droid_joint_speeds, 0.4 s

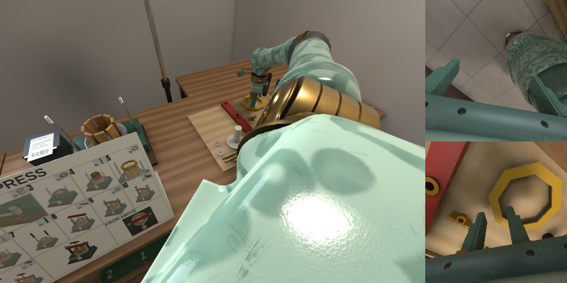R joints 18 87 -54 46 138 -69 -44, 222 -765 877, 0 -1 -100, 22 -98 1, 32. L joints -36 64 -17 131 52 -78 71, 154 336 781, -1 0 -100, 0 -100 0, 110. Torso joints 377. Base. Head -63 51. Camera 87 -68 1408, 29 -57 -77, -89 -46 0

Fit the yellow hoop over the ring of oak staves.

[0.07, -0.21, 0.05, -0.27, -0.06, -0.07, -0.10, 0.71, 0.00, 0.00, 0.00, 0.00, 0.00, 0.00, 0.00, 0.00, 0.000, 0.000, 0.000, 0.000, 0.00, 0.00]
